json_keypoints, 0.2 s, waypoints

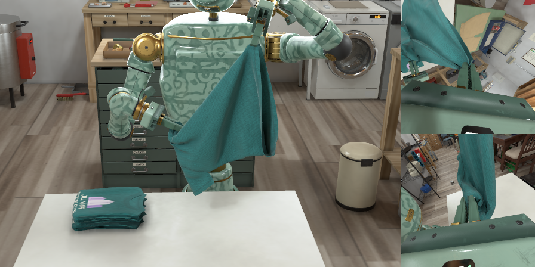R 402 -124 1110, 16 91 -38, 98 -17 -1, 4. L 476 93 1402, 69 -33 -65, 69 1 72, 3. Base. Camera 2116 -125 1803, -92 4 -38, 4 100 1
{"right": {"points": [382.9, -233.7, 1155.5, 389.9, -122.0, 1110.5, 414.0, -126.2, 1110.4]}, "left": {"points": [393.7, 132.3, 1480.3, 484.1, 92.9, 1410.9, 467.9, 92.6, 1393.9]}, "base": [0.0, 0.0, 0.000]}

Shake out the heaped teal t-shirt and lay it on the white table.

{"right": {"points": [382.6, -224.4, 1129.9, 391.8, -112.5, 1086.0, 414.7, -116.9, 1085.8]}, "left": {"points": [388.7, 106.9, 1490.6, 484.9, 74.6, 1425.2, 468.6, 74.8, 1406.1]}, "base": [0.0, -0.1, 0.000]}
